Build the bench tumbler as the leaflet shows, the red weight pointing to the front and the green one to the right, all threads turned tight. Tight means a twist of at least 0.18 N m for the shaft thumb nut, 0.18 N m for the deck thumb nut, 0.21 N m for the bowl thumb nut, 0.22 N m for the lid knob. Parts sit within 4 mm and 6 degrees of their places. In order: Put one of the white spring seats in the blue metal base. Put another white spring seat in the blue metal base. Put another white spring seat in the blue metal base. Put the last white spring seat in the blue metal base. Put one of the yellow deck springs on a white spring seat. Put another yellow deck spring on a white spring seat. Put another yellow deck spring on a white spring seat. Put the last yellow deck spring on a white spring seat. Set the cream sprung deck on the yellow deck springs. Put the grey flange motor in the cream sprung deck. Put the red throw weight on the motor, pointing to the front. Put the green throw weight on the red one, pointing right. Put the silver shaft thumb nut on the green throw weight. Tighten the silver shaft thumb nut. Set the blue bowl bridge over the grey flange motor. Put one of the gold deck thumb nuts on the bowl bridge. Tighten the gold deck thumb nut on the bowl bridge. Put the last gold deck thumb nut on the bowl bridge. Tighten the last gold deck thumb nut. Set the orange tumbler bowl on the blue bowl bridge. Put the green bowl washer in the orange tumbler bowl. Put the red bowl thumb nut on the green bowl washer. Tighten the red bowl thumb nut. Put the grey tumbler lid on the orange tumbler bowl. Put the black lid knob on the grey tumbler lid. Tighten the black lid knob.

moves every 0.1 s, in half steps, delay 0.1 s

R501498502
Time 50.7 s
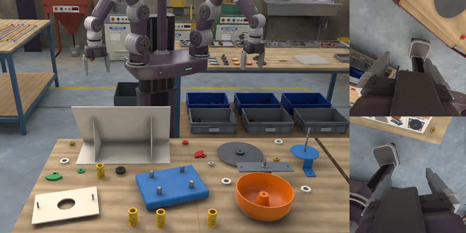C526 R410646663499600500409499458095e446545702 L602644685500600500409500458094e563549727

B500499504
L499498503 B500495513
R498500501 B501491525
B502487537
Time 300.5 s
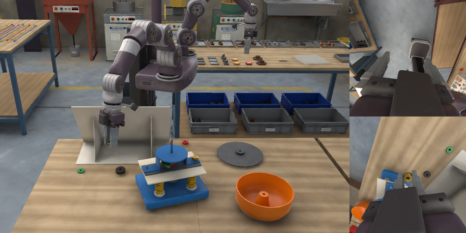C526 R446670536492598482430508571025e472581604 L610644763501600500477500403094e552549758

hold
hold
hold
hold
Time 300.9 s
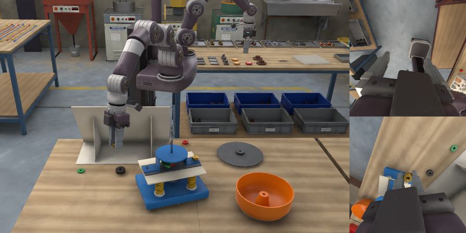C526 R449670535493598481429508570025e475581602 L609644764501600500478500402094e551549759

hold
hold
hold
hold
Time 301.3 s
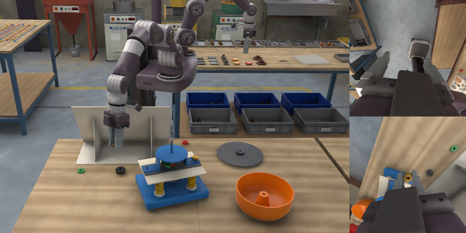C526 R449671535493598481429508570025e475581602 L609644764501600500478500402094e551549759

R508498502501482502500
R517498501505464504500
R525498498507450507500
R531500497507440507500
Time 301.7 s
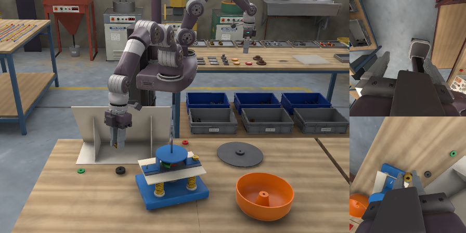C526 R451670535494598483417505556025e476581602 L609644764501600500478500402094e551549759

R532502499509434506500
R531500500509434506500
R532502501509434506500
R531504500508434505500
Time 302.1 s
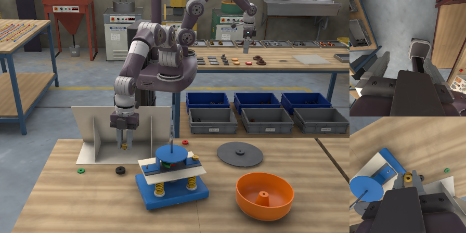C526 R458671534496599487400497509025e479582600 L609644764501600500478500402094e551549759

R532506499508434505500
R532508499505434504500
R532508499505434504500
R531508500505432504500
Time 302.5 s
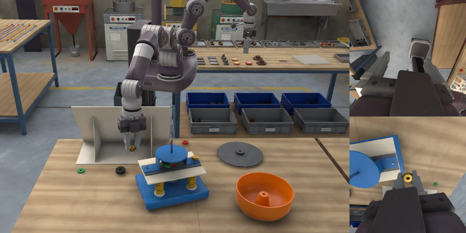C526 R465673533498600491409494459025e482584598 L609644764501600500478500402094e551549759

R529510498502432503500
R531512497500434504500
R529514498500436504500
R528518499504438502500
